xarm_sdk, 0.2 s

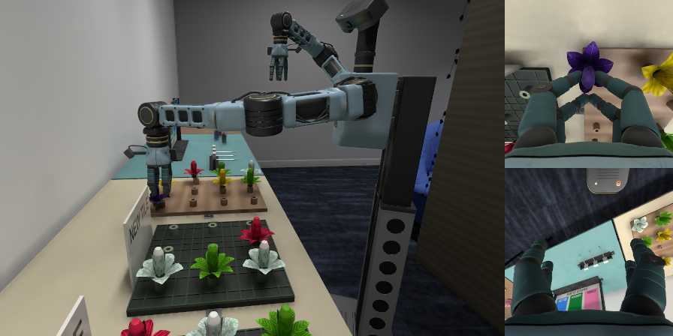R 382 -200 392, 0 0 -100, 0 100 0, 112, tips 19 -66 131, 19 66 131, -19 66 131, -19 -66 131. L 592 402 69, 0 0 -100, 42 -91 0, 12, tips 19 13 131, 19 -15 131, -19 -6 128, -19 6 128. Base. Camera 115 1070 388, 27 -91 -30, -96 -29 2
right.set_servo_cartesian([381.8, -199.8, 392.3, -179.9, -0.1, -180.0])
right.set_gripper_position(850)
right.move_thumb(18.6, -65.9, 131.1)
right.move_index(18.6, 65.7, 131.2)
right.move_middle(-18.6, 65.7, 131.2)
right.move_ring(-18.6, -65.7, 131.2)
left.set_servo_cartesian([591.8, 401.9, 69.1, -179.7, 0.0, 25.0])
left.set_gripper_position(88)
left.move_thumb(18.5, 13.1, 130.6)
left.move_index(18.6, -14.7, 130.7)
left.move_middle(-18.6, -6.2, 127.7)
left.move_ring(-18.6, 6.4, 127.7)
base.move(0.0, 0.0, 0.0)

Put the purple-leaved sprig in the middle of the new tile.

right.set_servo_cartesian([381.7, -199.8, 392.3, -179.9, -0.1, -180.0])
right.move_thumb(18.6, -65.8, 131.2)
left.set_servo_cartesian([591.5, 401.1, 87.4, -179.8, 0.0, 25.0])
left.set_gripper_position(0)
left.move_thumb(18.5, 5.1, 127.0)
left.move_index(18.6, -1.0, 125.1)
left.move_middle(-18.6, -2.0, 125.7)
left.move_ring(-18.6, 2.2, 125.7)
